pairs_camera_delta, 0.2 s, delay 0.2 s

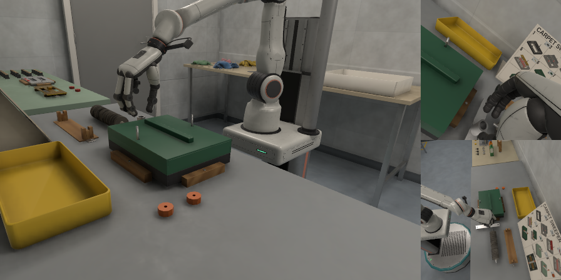R -224 -102 916, -4 94 35, -73 21 -65, 40, tips 21 36 176, 34 97 178, 9 97 178, -14 57 94, -30 55 84. Camera 1145, 4 -93 -35

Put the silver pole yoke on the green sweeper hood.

position x=+0 y=+27 z=+12 rotation rx=+0.0 ry=+0.2 rz=+0.0 thumb thumb_x=+0 thumb_y=+0 thumb_z=+0 middle middle_x=+0 middle_y=+0 middle_z=+0 ring ring_x=+0 ring_y=+0 ring_z=+0 little little_x=+0 little_y=+0 little_z=+0
